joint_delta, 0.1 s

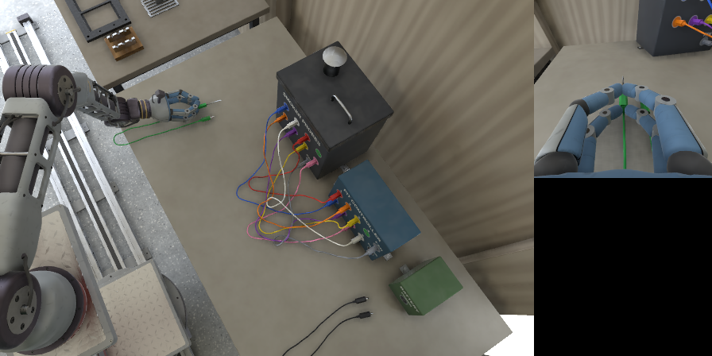R joints -61 86 78 77 -65 73, 633 458 46, 92 -16 -35, -16 -99 1, 0, tips 19 -6 145, 18 6 145, -18 10 146, -18 -9 146. Torso joints 615. Base. Camera 538 -224 1175, 15 29 -95, 88 -47 0

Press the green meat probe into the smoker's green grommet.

R503435570495499506500t500506497i500492496m500487495r500513495 B500500500
